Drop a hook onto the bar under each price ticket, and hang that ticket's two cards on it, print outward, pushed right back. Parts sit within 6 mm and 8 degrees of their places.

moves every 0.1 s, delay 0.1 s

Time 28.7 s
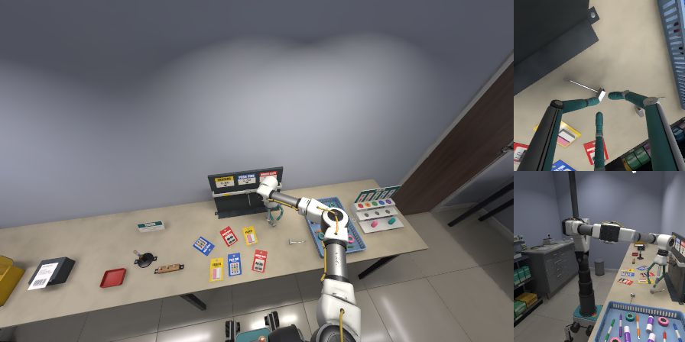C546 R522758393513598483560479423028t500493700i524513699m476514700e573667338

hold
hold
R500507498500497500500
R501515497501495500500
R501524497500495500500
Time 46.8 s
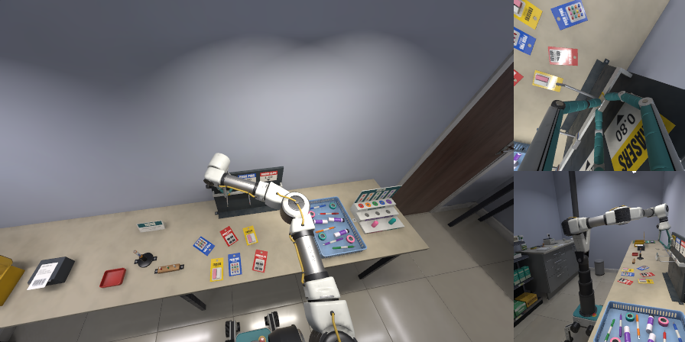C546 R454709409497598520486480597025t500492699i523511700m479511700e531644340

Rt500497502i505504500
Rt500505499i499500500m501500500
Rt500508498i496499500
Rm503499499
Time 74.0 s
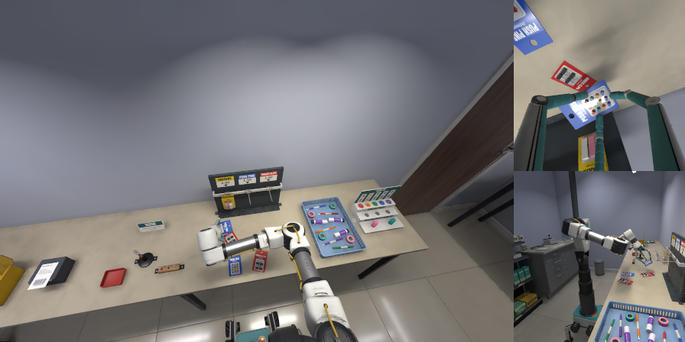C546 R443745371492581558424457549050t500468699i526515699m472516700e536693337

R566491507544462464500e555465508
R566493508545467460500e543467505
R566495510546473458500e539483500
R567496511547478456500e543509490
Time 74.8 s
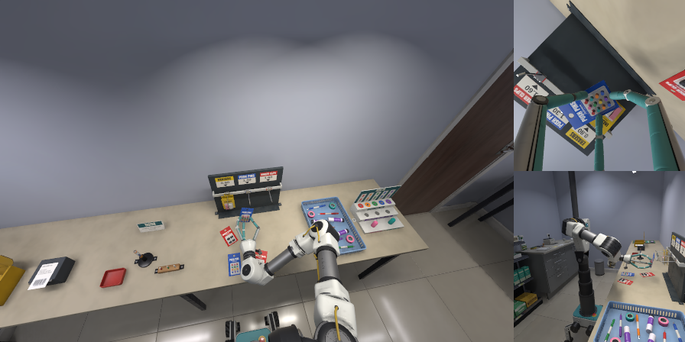C546 R481737381485513598407530482050t500467699i525515699m472516699e567687336

R519497511517499484500e522518486
R509498508510500491500e515514489
Re511512491
R501498501
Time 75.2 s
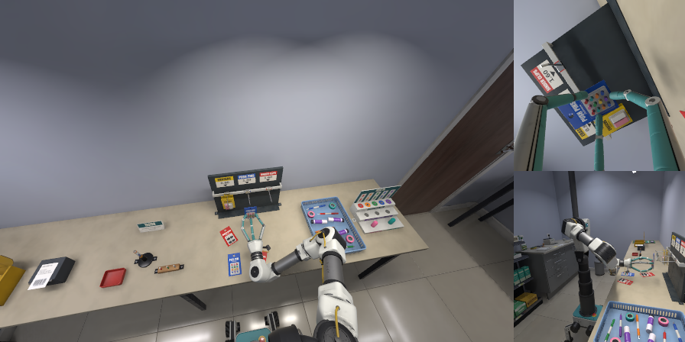C546 R488735385484496599414550488050t500467699i525515699m472516699e575694330

Re509508493
Re508508493
hold
R499499499i494496499
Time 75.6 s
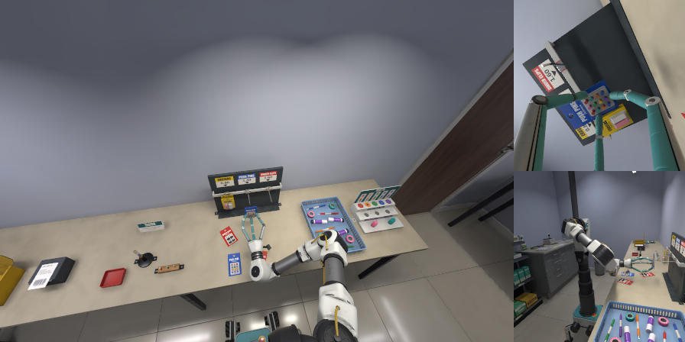C546 R488735385484496599414550489050t500467699i525515699m472516699e577697329

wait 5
R498499499
hold
hold
R498498499i495496498m510491497
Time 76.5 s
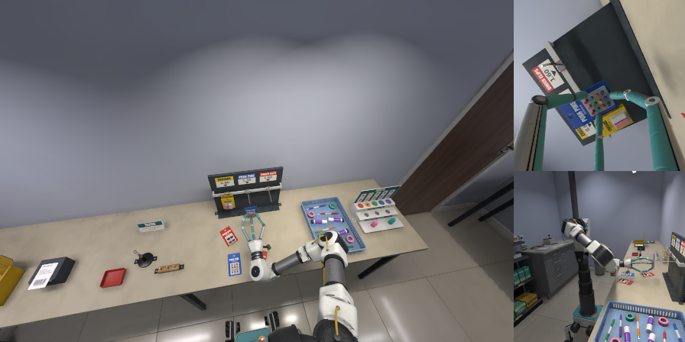C546 R488735385484496599414550488050t500467699i526515699m472516699e577697328

hold
hold
R498498504e505502497
R497497509499499500500e507502496
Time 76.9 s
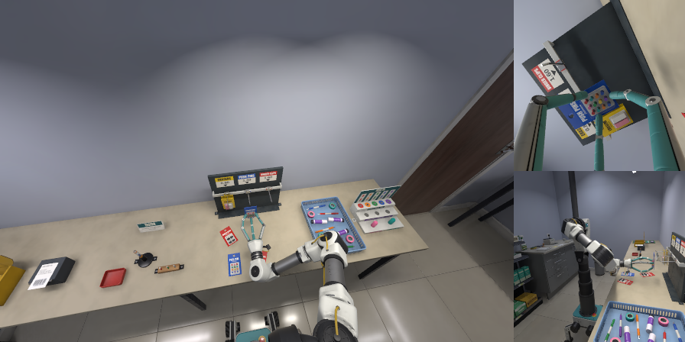C546 R488735385484496599414550488050t500467699i526515699m472516699e577697328

R497498513e508504495
R497498514e507503495
R497501516
R496504517
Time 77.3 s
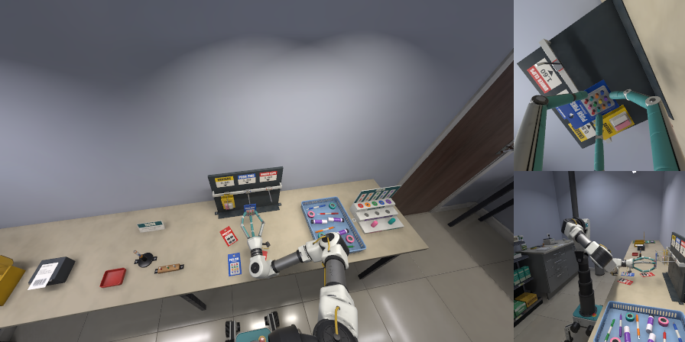C546 R487735390484497599414550487050t500467699i526515699m472516699e579699327

R496505521
R495503525i495497499m509491497
R494501530
R494499533
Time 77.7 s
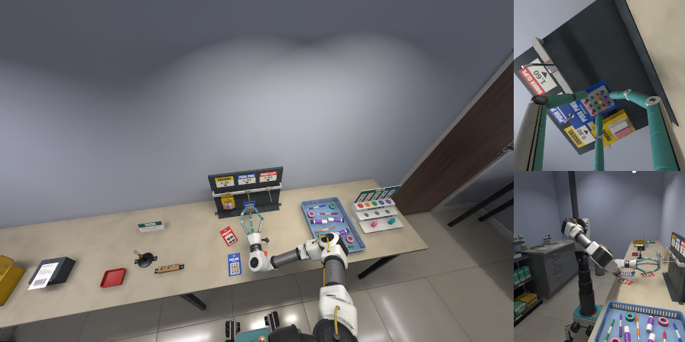C546 R486736397484496599414550487050t500467699i526515699m472515699e578699328

R493500533e492493507
R494499530e492493507
R495499523
R497499516
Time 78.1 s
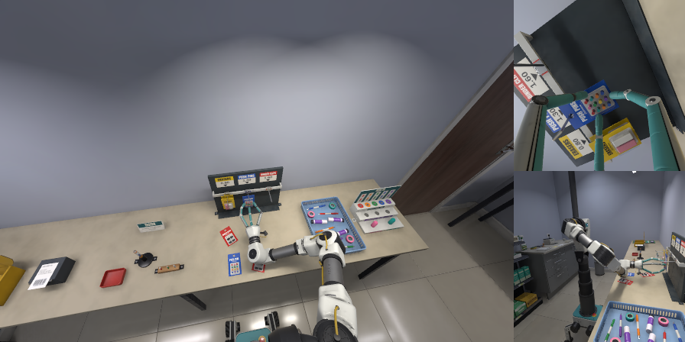C546 R484737406483496599414550487050t500467699i526515699m472515699e575697329

R498499510
R498499507
hold
hold
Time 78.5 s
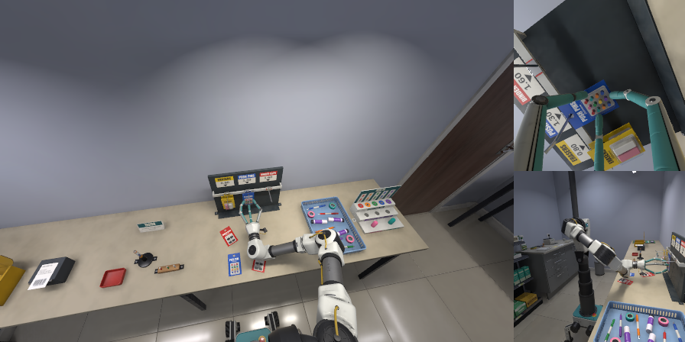C546 R484737410483497599414550487050t500467699i526515699m472515699e574697330

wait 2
R499499499t500506499i497498499m506493498
R499500499t500502500i499499500m502498500
Rt500499500i501500500m499500500
R499500498t500499500i501501500m499500500
R499499495t500498500i502501500m499501500
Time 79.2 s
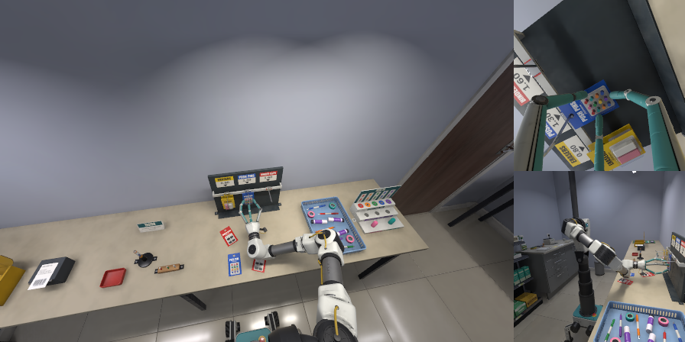C546 R484737410483497599414550487053t500466699i527515699m471516699e574697330

R500499491t500498500i502501500m498501500
R502499481t500496500i503502500m497502500
R503499471498500501500t500497500i504502500m497502500e509503495
R499501459489501510500t500499500i504503500e512505493
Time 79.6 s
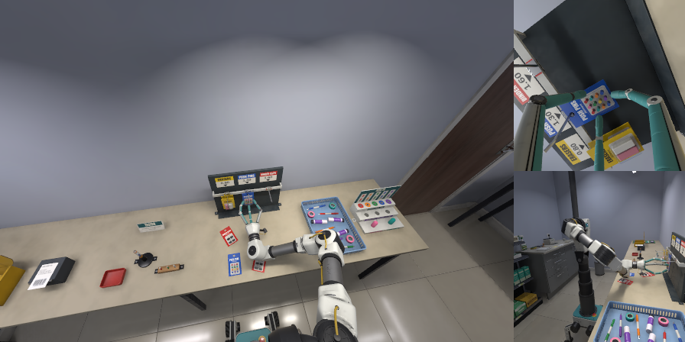C546 R484737407483497599414550487059t500462699i530517699m468518699e575698329

R494503451478502520500m498501500e515507490
R488505445467505531500e513512488
R484506442460509537500t500499500e510516487
R482508441457514540500e502521488
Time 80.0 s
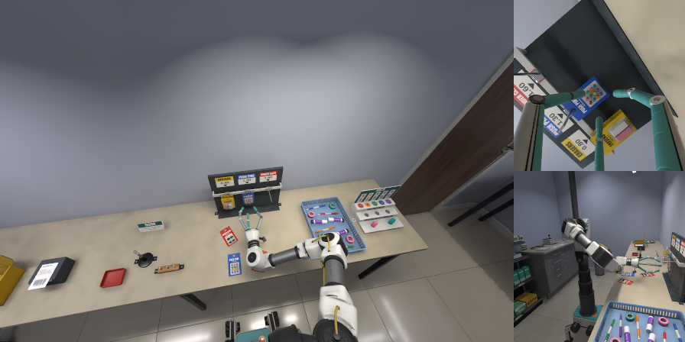C546 R483740393484516597406527480063t500462699i533519699m467519699e579701326

R481508441456518540500e495525488
R481508441456523538500e486529489
R481508442456527536500e479532489
R481509442456532533500e469535488
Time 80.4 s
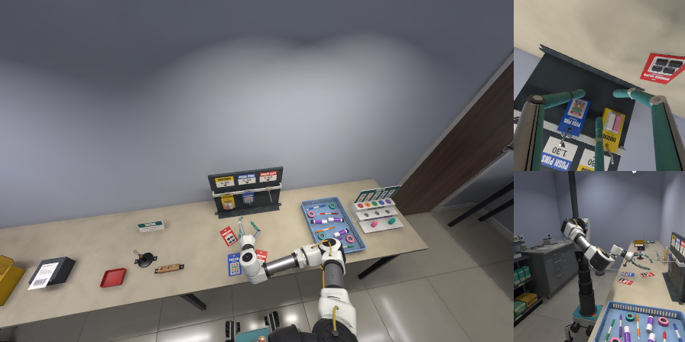C546 R478745378487549586401484494064t500461699i533519699m466519699e577707324

R481510442457536530500e463538486
R481510442457539525500e455539483
R482510442458542521500e456528489
R482511443458545517500e459514498
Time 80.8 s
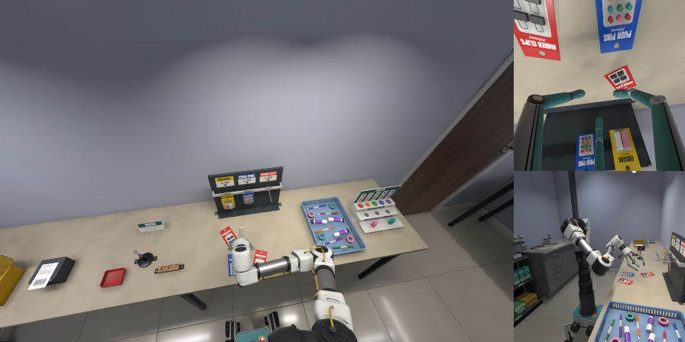C546 R473750359491580560418460540064t500461699i533519699m466519699e566718320

R482511445460547512500e467500507
R483512449463545507500e474492512
R485511455468540504500e482488512
R489511464475532501500e491487512
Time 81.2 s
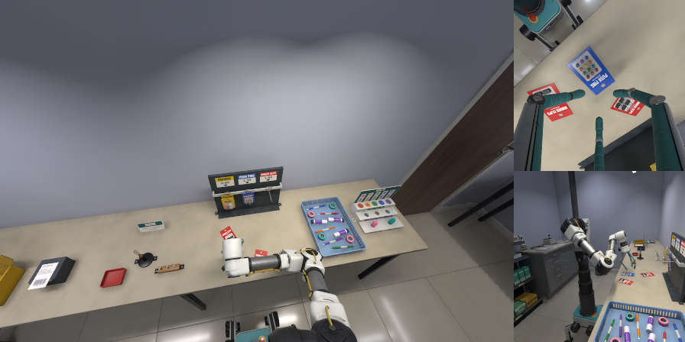C546 R468756338497598520459481589064t500461699i533519699m466519699e553720321

R492510474482523500500e498487510
R495507484489514499500e502487510
Re504487509
Re506487509
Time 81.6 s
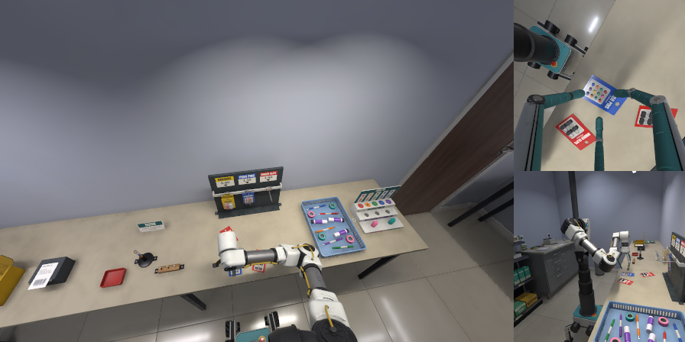C546 R466759329500600501482499598064t500461699i533519699m466519699e552716324

R499500498e507487508
Re507487508
Re506488508
hold
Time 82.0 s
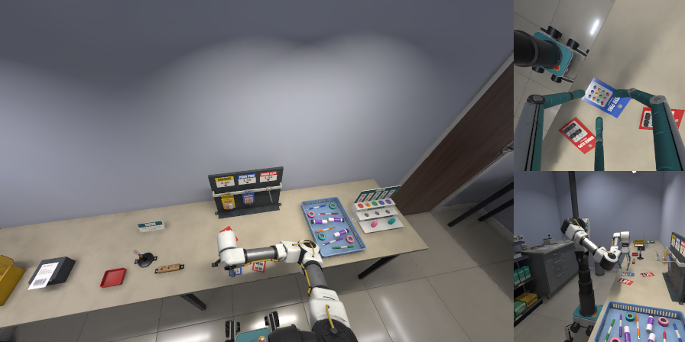C546 R466759328500600500484500599064t500461699i533519699m466519699e554712327

hold
hold
hold
R500508499e507495502
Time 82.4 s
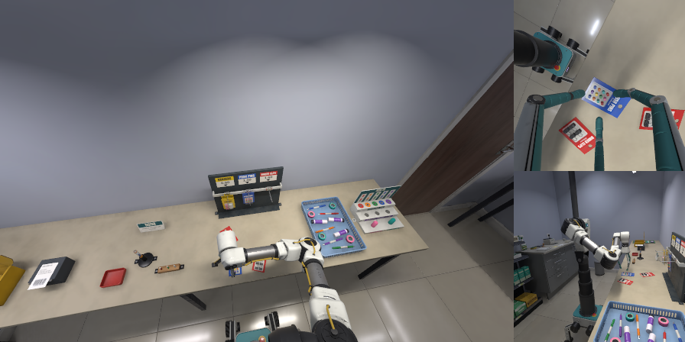C546 R466759328500600500484500599064t500461699i533519699m466519699e554711328

R502516498e511490505
R502524499e513486507
R501527499e512486507
R500524499e509491504
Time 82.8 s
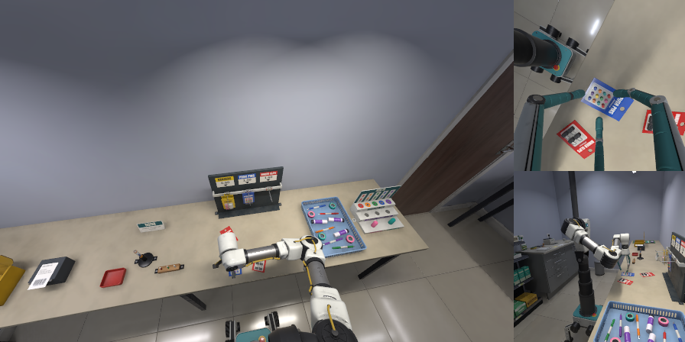C546 R467765328500600500484500599064t500461699i533519699m466519699e556707329

R499519499e506496501
R499512499
hold
hold
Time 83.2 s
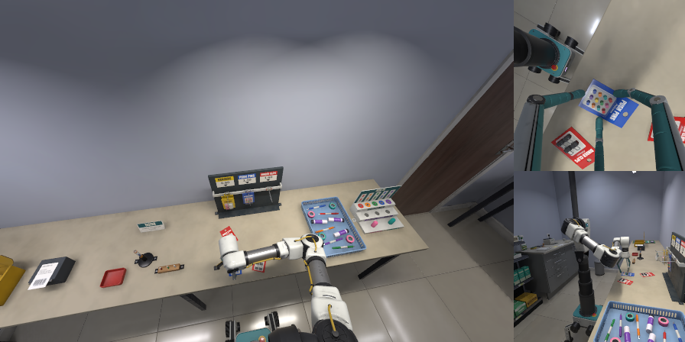C546 R467770328500600500484500599064t500461699i533519699m466519699e557707330

hold
R500500499
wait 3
Rt500502500i498499500m502499500
Rt500504500i496498500m504498500
Rm504498500
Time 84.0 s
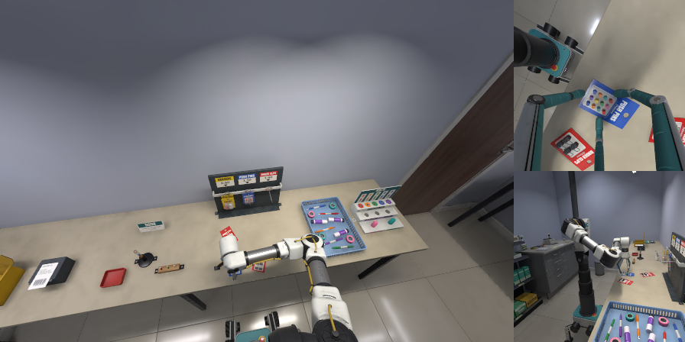C546 R467771328500600500484500599062t500462699i532519699m467519699e557707329

Rt500504500i497498500m504498500
Rt500504500i497498500m504498500
Rt500504500m501500500
Rt500502500i496498500m504498499
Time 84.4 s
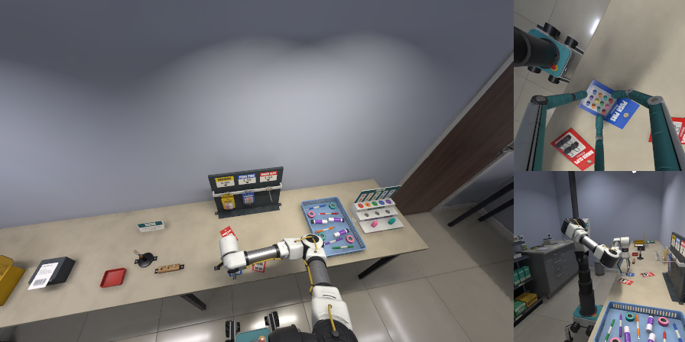C546 R467771328500600500484500599054t500467699i529517699m470517700e557707329

Rt500506499i491495498m510494498
R499498499t500506498i490494497m512493497
R499490500501501500500i490495498
R499480503504501501500t500506499
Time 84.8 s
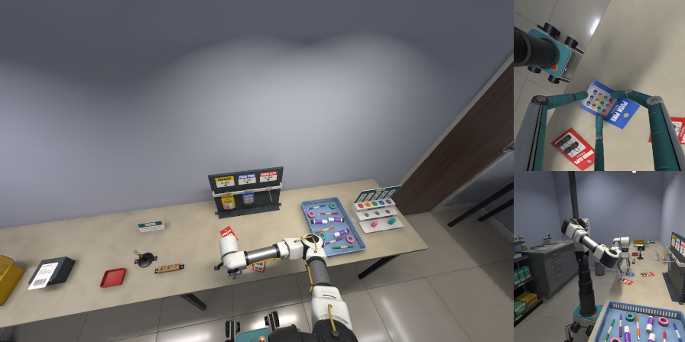C546 R467770328500600500484500599051t500468698i528516699m472516699e557707329

R498468513511500502500m510495498
R499461524519500503500
R501460537529500504500i490496498
R504463545536500505500
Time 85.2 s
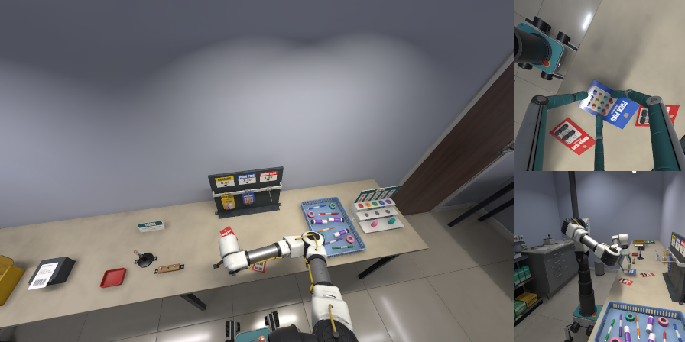C546 R466760335497599516484484597051t500468699i528516699m472516699e558702332

R507469550541500506500e518486504
R510475551544500507500e522491500
R514480551545500507500e525495497
R518483549546500507500e528500493
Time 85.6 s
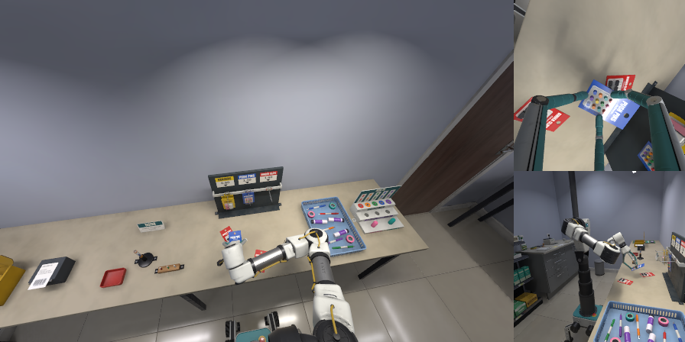C546 R468752352492585551487448584051t500468699i528516699m472516699e562699333

R522484546546499507500e529502491
R525485543547499507500e530504489
R530485541547499507500e530504488
R533485537547499507500e528504488
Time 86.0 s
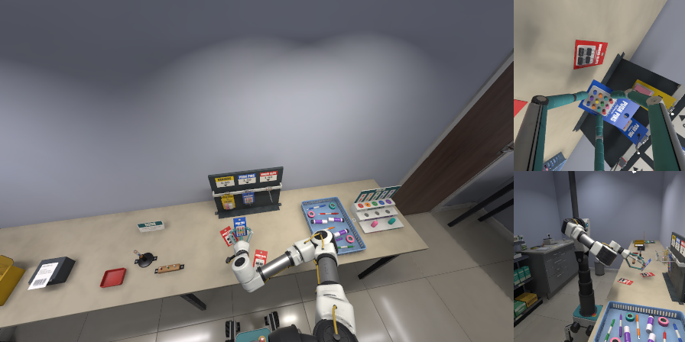C546 R476744371487546588493411546051t500468699i528516699m472516699e572700330

R533484532543499506500e525503489
R531484527538499505500e524507487
R524486522528499504500e521509486
R517489518520499503500e516508488
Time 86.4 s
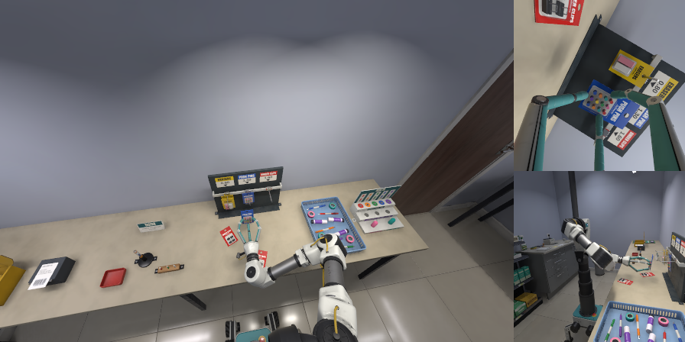C546 R486737382485506599499400506051t500468699i528516699m472516699e579702326

R510492512
hold
R501497502503500500500i489497498m511496498
hold
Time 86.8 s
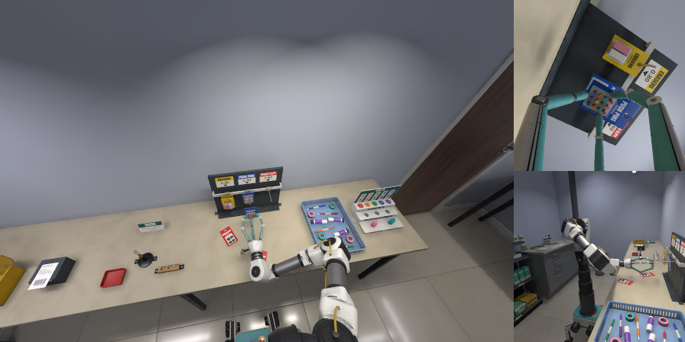C546 R488735385484496599500400496051t500468699i528516699m472516699e581703324

hold
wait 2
R498497505
R496496511501501500500
R496496516
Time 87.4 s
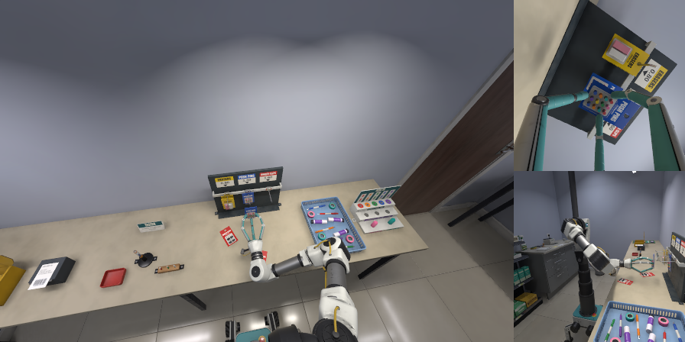C546 R488735386484496599500400496051t500468699i528517699m472517699e580703324

R496497517
R497501517
R496503518e496497504
R496504521e495496505
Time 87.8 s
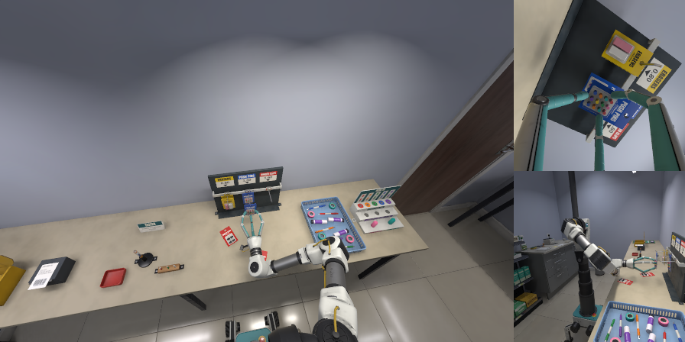C546 R487735391485495599500400495051t500468699i528517699m472517699e579703325

R495502525e494494506
R495501527e494494506
R495500528e494494505
R495501524e494495505
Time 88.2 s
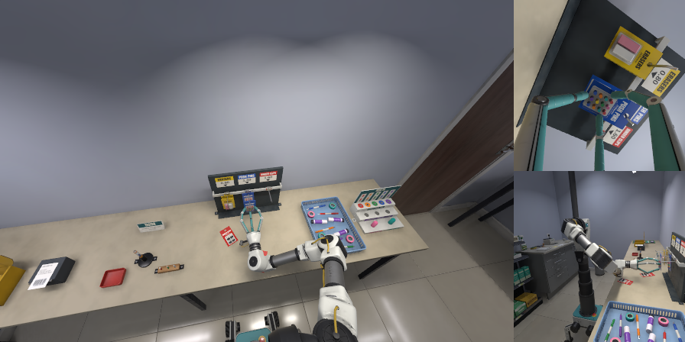C546 R486736399486494599500400494051t500468699i528517699m472517699e577701327

R496500520
R497499513
R498499508
R498499504
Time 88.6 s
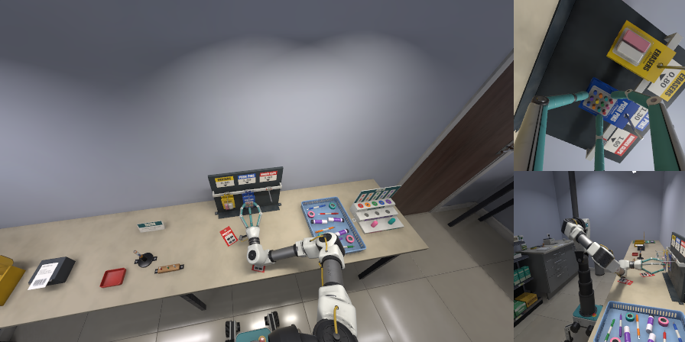C546 R485736405485495599500400495051t500468699i528517699m472517699e575700328

hold
hold
R499498499
hold
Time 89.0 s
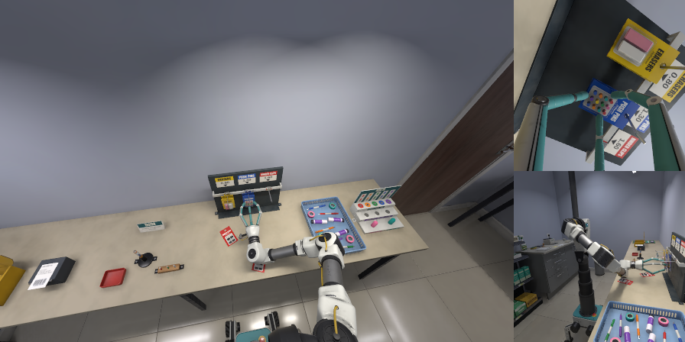C546 R485736406485495599500400495051t500468699i528517699m472517699e575700328

hold
R500499499t500502500i495498499m506498499
R500500499t500499500i500500501m500500501
Ri501501500m499500500
R499500498t500499500i501501500m499501500
R499500495t500498500i501501499m499501499
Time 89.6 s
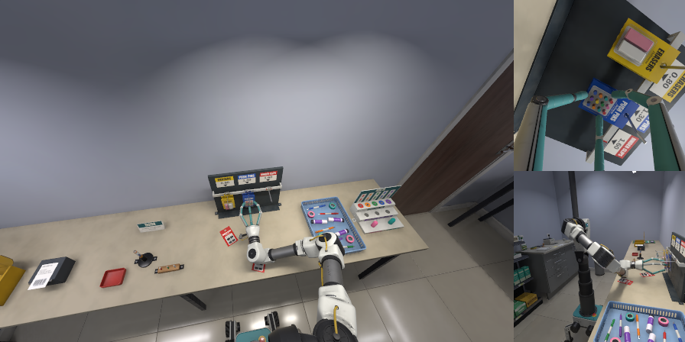C546 R485737406485495599500400495055t500467699i529517699m470517700e575700328

R500499491t500497500i502501500m498502500
R501499482t500496500i503502500m497502500
R502500473498500500500e507503496
R496502468490500496500t500498500i502501500e507499498
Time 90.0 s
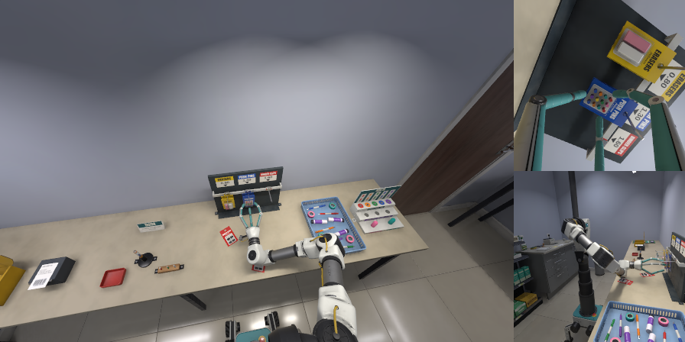C546 R485737403485495599500400495061t500463699i532519699m467519700e576701327

R488504466480500491500e505492502
R479506469470499486500i501500500e500485507
R473507472463498484500e493479512
R469509475459496482500e487475516
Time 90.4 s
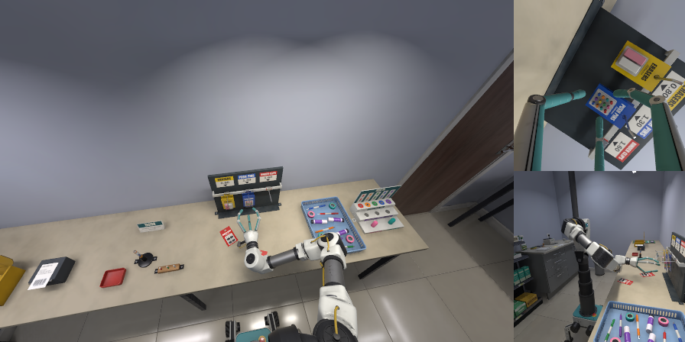C546 R481740393486522597489403520063t500462699i533519699m467519700e576698329

R468510476457495482500t500499501e482471519
R468511476456493482500e477466521
R468511476456492483500e473465521
R468511477456490484500e470465519
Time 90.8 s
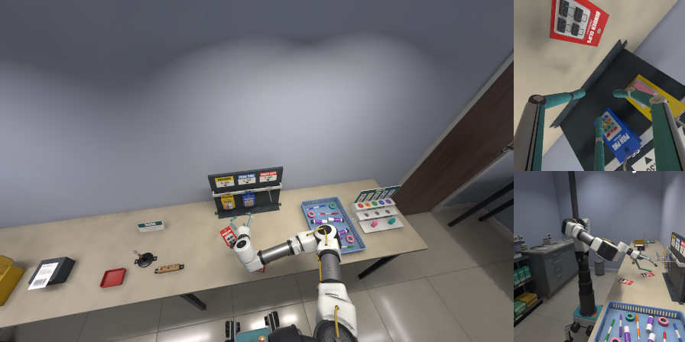C546 R472747386489563577470424558064t500461700i533519699m467519700e569689335

R468512478455489486500e466467517
R468512479455489487500
R469513479455489488500
R470512480458489491500
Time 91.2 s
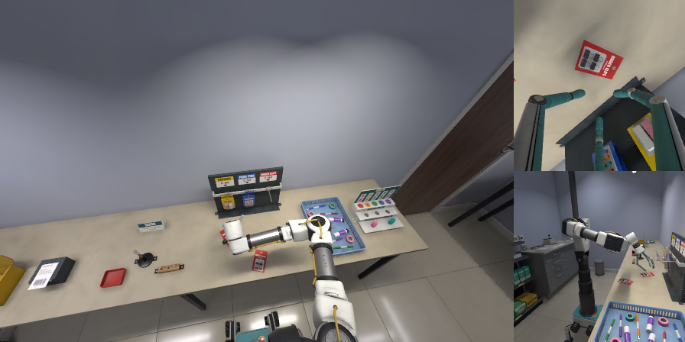C546 R463753378495592540453463580064t500461700i533519699m467519700e557680340

R473512482463490493500
R479512486471492496500
R485511489479494497500
R491508493
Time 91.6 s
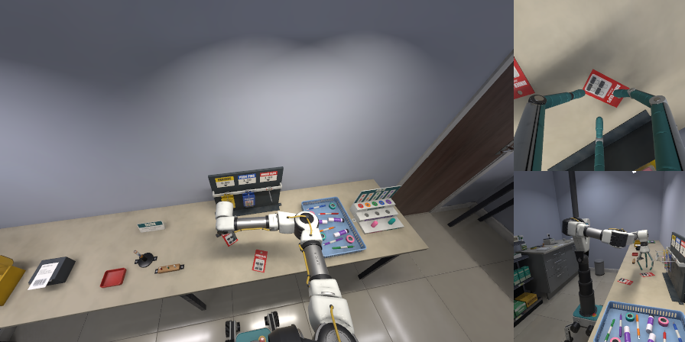C546 R457758371499600506444495583064t500461700i533519699m467519700e546679341

R496505495494498499500
hold
R499500498
hold
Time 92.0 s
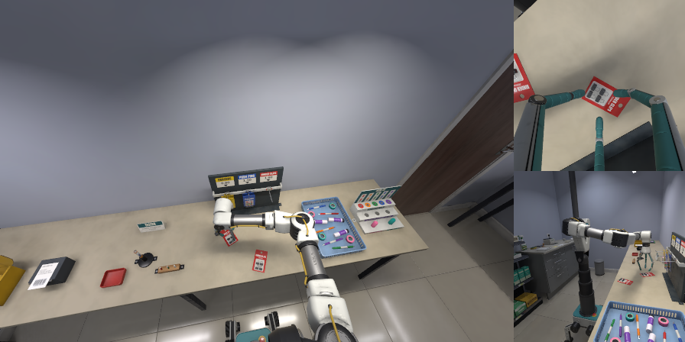C546 R456759370500600500443500582064t500461700i533519699m467519700e544679341

hold
R499499499500500500500
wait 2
R500507499
R500516498
R501524498
R500527498
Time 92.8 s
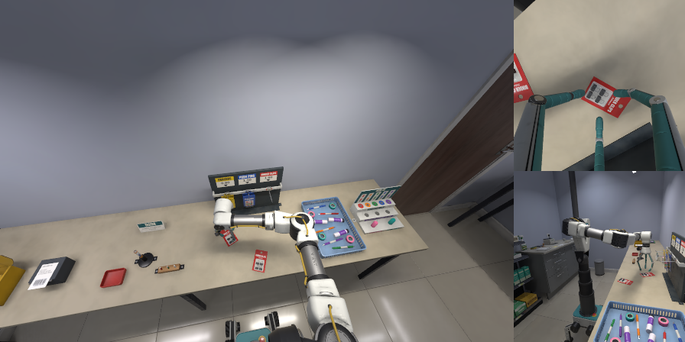C546 R456762370500600500443500582064t500461700i533519699m467519700e543681340

R500524498
R499519499e498508498
R499512499e498504499
R499506499500500500500
